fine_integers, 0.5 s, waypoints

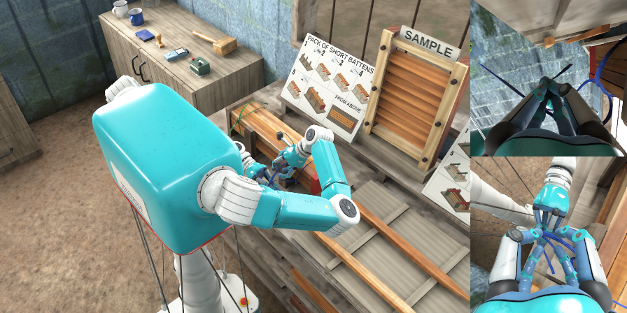R 378 -53 997, -34 47 -82, 81 -29 -50, 30, tips 0 -22 123, 22 0 123, 0 22 123, -21 0 123. L 349 -62 914, 8 -98 -20, 83 18 -53, 0, tips 0 3 124, 7 0 128, 0 -5 127, -7 0 128. Base. Camera -320 -792 2093, 40 58 -71, 79 -62 -6
37768,-5261,99745,-21325,-13574,494,3016,0,-2172,12302,2164,0,12337,0,2183,12308,-2145,0,12334,34864,-6207,91408,9017,18203,-14144,0,0,266,12429,692,0,12795,0,-451,12706,-674,0,12802,0,0,0

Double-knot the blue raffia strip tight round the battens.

38569,-3901,97858,-21297,-13636,472,3028,0,-2175,12298,2171,0,12333,0,2193,12304,-2218,0,12333,34940,-6252,91486,9013,18194,-14153,0,0,-1412,11348,-2471,0,10918,0,2446,10895,2356,0,10978,30,1,-3
